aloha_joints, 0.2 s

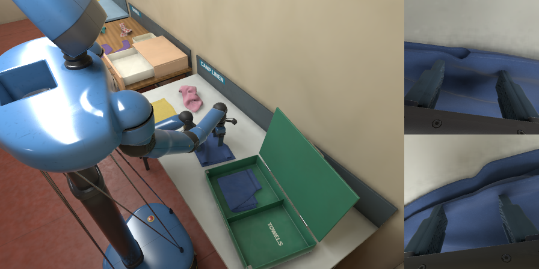R joints -27 39 49 2 -90 -137, 581 48 36, -5 1 -100, -28 -96 0, 70. L joints -19 0 106 -1 -94 3, 459 84 36, 20 -6 -98, 29 96 0, 70. Torso joints 700. Base. Camera -37 -791 1111, 37 61 -70, 83 -56 -4
[-0.340, 0.008, 1.843, -0.011, -1.643, 0.044, 0.75, -0.471, 0.686, 0.849, 0.037, -1.575, -2.383, 0.75, 0.700, 0.000, 0.000, 0.000]

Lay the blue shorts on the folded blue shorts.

[-0.342, 0.024, 1.792, -0.011, -1.608, 0.046, 0.75, -0.468, 0.694, 0.795, 0.042, -1.527, -2.394, 0.75, 0.701, 0.000, 0.000, 0.000]
